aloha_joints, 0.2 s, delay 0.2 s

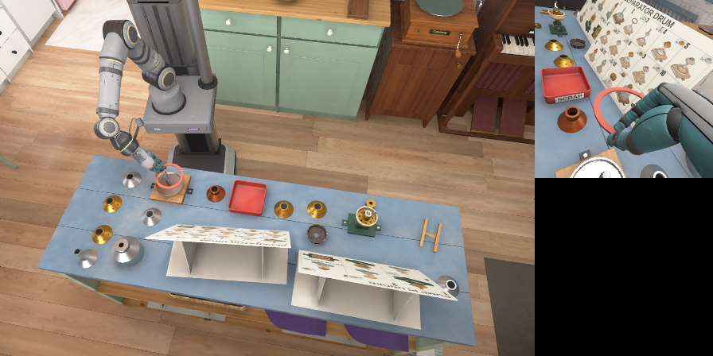R joints 34 15 28 106 41 56 -52, 456 70 202, -29 37 -88, 85 52 -6, 0, tips 13 32 105, 13 48 106, 6 37 58. Torso joints 518. Base. Camera 1091 446 1203, -51 -1 -86, -1 100 -1
[0.598, 0.257, 0.482, 1.848, 0.720, 0.973, -0.903, 0.00, 0.013, 0.032, 0.105, 0.013, 0.048, 0.106, 0.006, 0.037, 0.058, 0.518, 0.000, 0.000, 0.000]

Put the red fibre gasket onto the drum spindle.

[0.599, 0.256, 0.482, 1.849, 0.721, 0.973, -0.904, 0.00, 0.013, 0.038, 0.103, 0.014, 0.042, 0.104, 0.005, 0.037, 0.058, 0.518, 0.003, -0.052, 0.009]
